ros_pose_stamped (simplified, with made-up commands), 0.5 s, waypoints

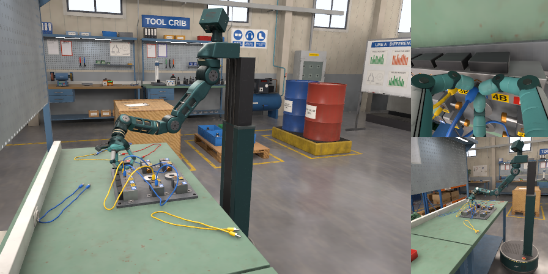R 579 257 911, -10 37 -93, -64 -74 -23, 13, tips 0 -18 137, 7 4 132, -16 9 138. Base. Camera 682 1664 1414, -33 -91 -24, -94 33 2
pose: {position: {x: 0.5789, y: 0.2572, z: 0.9114}, orientation: {x: -0.926, y: 0.325, z: 0.109, w: 0.160}}
gripper: {position: 0.0133}
thumb: {thumb_x: 0.0000, thumb_y: -0.0178, thumb_z: 0.1371}
index: {index_x: 0.0072, index_y: 0.0041, index_z: 0.1322}
middle: {middle_x: -0.0162, middle_y: 0.0094, middle_z: 0.1377}
base: {forward: 0.0000, left: 0.0000, turn_left: 0.000}

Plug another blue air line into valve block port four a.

pose: {position: {x: 0.5770, y: 0.2614, z: 0.9183}, orientation: {x: -0.942, y: 0.335, z: 0.011, w: 0.017}}
gripper: {position: 0.0153}
thumb: {thumb_x: 0.0000, thumb_y: -0.0172, thumb_z: 0.1371}
index: {index_x: 0.0133, index_y: 0.0074, index_z: 0.1356}
middle: {middle_x: -0.0146, middle_y: 0.0088, middle_z: 0.1376}
base: {forward: 0.0000, left: 0.0000, turn_left: 0.001}
